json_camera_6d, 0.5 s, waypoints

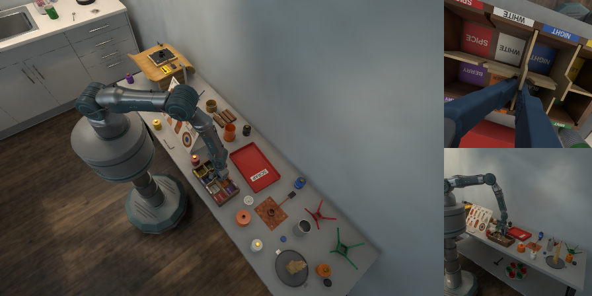R -18 172 1338, -3 52 85, -61 -68 40, 3. Base. Camera 2090, 2 -53 -85
{"arm": {"position": [-0.018, 0.172, 1.338], "rotation": [-0.793, 0.509, -0.336, -0.609, -0.684, 0.401], "gripper": 0.003}, "base": [0.000, 0.000, 0.000]}

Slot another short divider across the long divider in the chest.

{"arm": {"position": [-0.018, 0.173, 1.338], "rotation": [-0.793, 0.508, -0.337, -0.609, -0.685, 0.401], "gripper": 0.017}, "base": [0.000, 0.000, 0.000]}
